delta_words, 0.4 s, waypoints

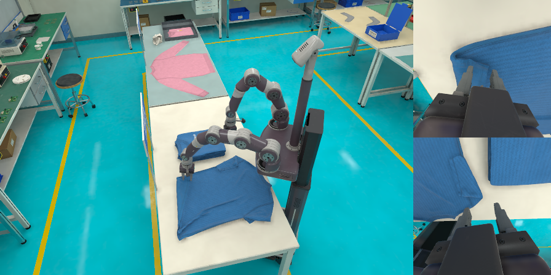R 107 1336 1515, 1 100 0, -35 0 94, 54. L -196 1490 1293, -7 100 0, 99 7 -7, 41. Base. Camera 1536, -3 66 75, 100 4 0

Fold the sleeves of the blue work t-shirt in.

R right 0 L down 24 near 1 tipaway 0 B500500500
